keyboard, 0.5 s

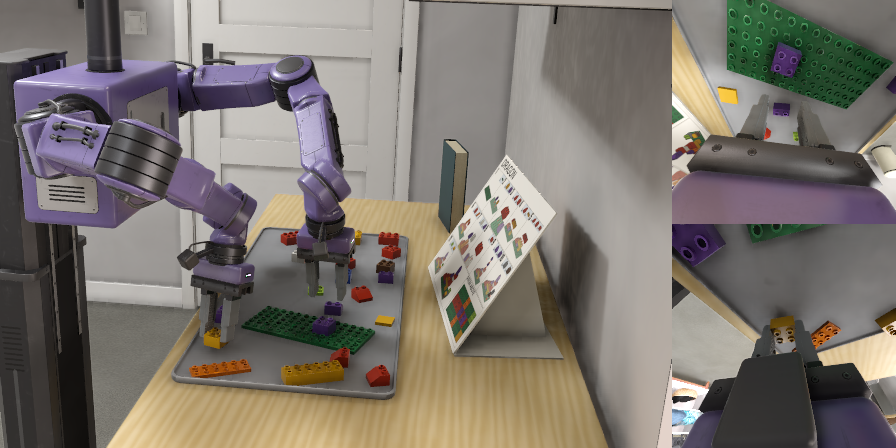R -184 614 1287, -9 98 -18, 90 0 -43, 31. L 3 580 1404, 5 98 17, -96 0 27, 42. Base. Camera 655, 1 31 95, 100 -3 0

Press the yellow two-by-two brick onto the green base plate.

R> d69 r25 w55 x31 L> d12 r6 w95 k3 q19
